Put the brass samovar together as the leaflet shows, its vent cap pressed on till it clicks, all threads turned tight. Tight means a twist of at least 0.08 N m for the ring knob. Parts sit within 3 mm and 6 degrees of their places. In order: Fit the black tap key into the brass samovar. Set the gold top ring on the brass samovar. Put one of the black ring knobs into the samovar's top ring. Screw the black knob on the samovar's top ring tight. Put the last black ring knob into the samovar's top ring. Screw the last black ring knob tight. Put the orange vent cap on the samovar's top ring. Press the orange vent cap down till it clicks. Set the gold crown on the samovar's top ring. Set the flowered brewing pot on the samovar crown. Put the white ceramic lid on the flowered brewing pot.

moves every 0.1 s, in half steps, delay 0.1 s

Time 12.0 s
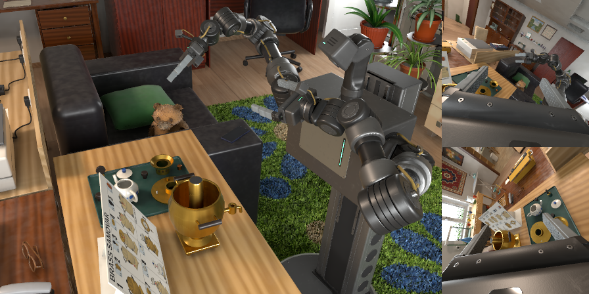C535 R459679614443548434469562572110e543668701 L535651532427507568564472572110e590658424

R414558441492492493500e371574461
R421558424498490494500e372556445
R431554410504488495500e374538431
R442548401510486497500e379524420
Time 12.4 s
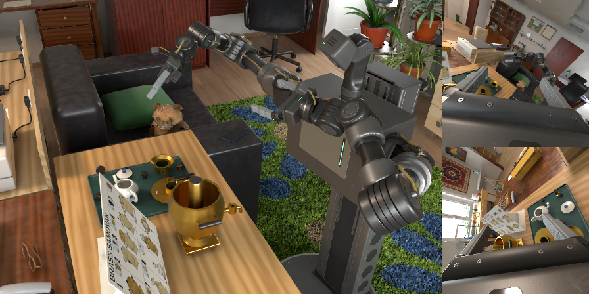C535 R442690602450548428467567567110e519684694 L535651532427507568564472572110e590657424

R451540397516486501500e389508413 Le501496502
R459532398520486503500e402492411
R467518405522486506500e415478411
R474516415523488508500e430468415
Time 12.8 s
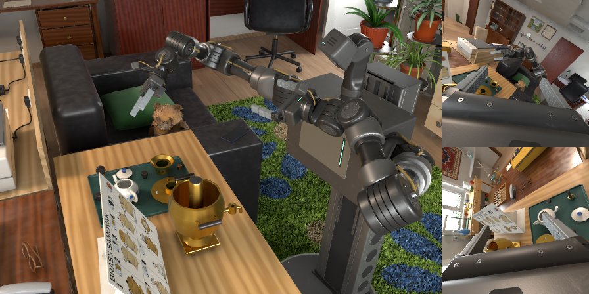C535 R432697582457556429460559570110e497686678 L535651532427507568564472572110e590658424

R481510427522490509500e445468426
R485504439522490509500e455462429
R489502451519492509500e467464442
R493500463516494508500e478468457
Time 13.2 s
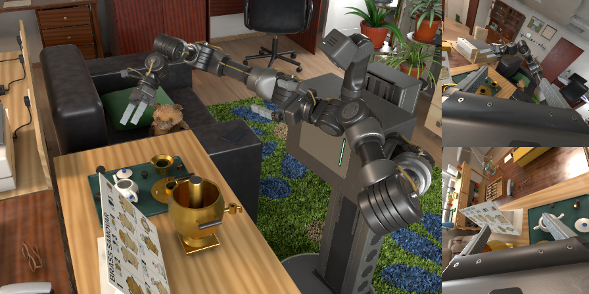C535 R427699567459565435451544575110e483679660 L535651532427507568564472572110e590658424

R497498475509498506500
R498500487505498504500
hold
hold
